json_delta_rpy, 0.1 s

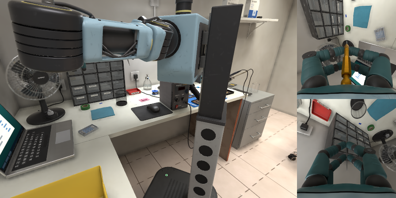R 473 -218 1098, 57 0 -82, 0 100 0, 0, tips 19 -7 130, 19 6 130, -19 9 130, -19 -7 131. L 461 203 1099, 55 -42 -72, -58 43 -69, 4, tips 19 10 109, 19 -10 109, -19 -6 107, -19 6 107. Base. Camera -127 669 1214, 42 -82 -39, -89 -45 -2

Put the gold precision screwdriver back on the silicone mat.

{"right": {"position": {"x": -0.3, "y": -0.8, "z": 0.0}}, "left": {"position": {"x": -0.3, "y": -0.8, "z": 0.3}, "grip": 0.00}, "base": {"forward": 0.7, "left": 0.5, "turn_left": 0.2}}
